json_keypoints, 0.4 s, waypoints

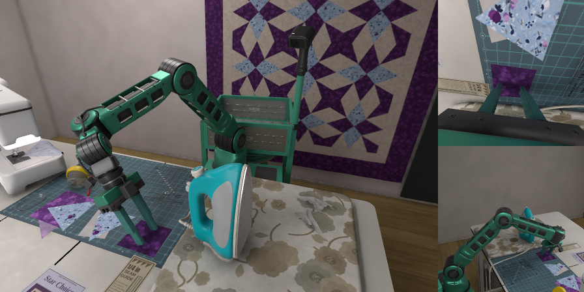R 881 -191 19, 10 46 -88, -98 21 0, 50. Camera 1387 133 575, -87 -19 -45, -21 98 -1
{"arm": {"points": [869.3, -246.2, 125.3, 915.0, -198.6, 19.1, 846.8, -184.3, 19.1]}}

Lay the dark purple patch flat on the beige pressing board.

{"arm": {"points": [843.7, -225.3, 127.1, 899.0, -204.1, 17.0, 841.1, -165.5, 17.4]}}
